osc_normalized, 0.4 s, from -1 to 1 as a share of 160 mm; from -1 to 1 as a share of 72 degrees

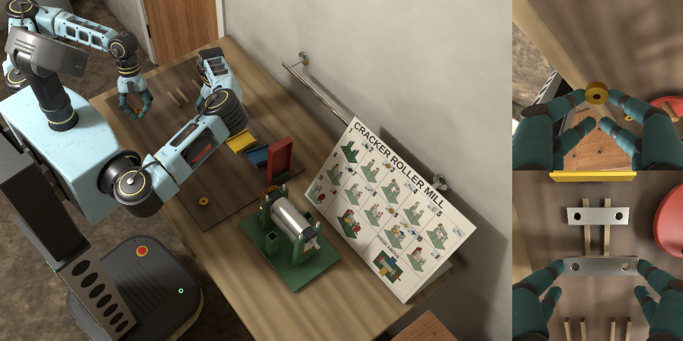R 512 10 892, 0 1 -100, -99 17 0, 78, tips 19 -44 132, 19 51 130, -19 54 131, -19 -54 131. L 311 151 932, -21 -27 -94, 79 -61 0, 22, tips 19 18 131, 19 -20 131, -19 -9 128, -19 10 128. Base. Camera -172 -849 2119, 40 40 -82, 70 -71 -1

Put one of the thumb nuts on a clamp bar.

[-0.086, -0.239, 0.187, -0.005, -0.004, 0.231, -0.14, 0.000, 0.000, 0.000, 0.000, 0.000, 0.000, 0.000, 0.000, 0.000, 0.000, 0.000, 0.000, 0.000, 0.000, 0.000, 0.000, 0.000, 0.000, 0.88, 0.000, 0.000, 0.000, 0.000, 0.000, 0.000, 0.000, 0.000, 0.000, 0.000, 0.000, 0.000, 0.000, 0.000, 0.000]
